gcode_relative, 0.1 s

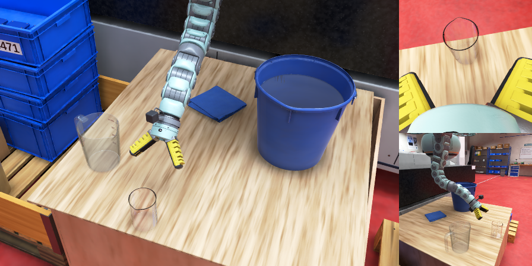R 469 232 688, 52 55 -65, 73 -68 0, 87. Camera 668 974 1444, -30 -70 -65, -93 38 2

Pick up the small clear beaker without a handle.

G91 G1 X0.0 Y-0.2 Z-5.8
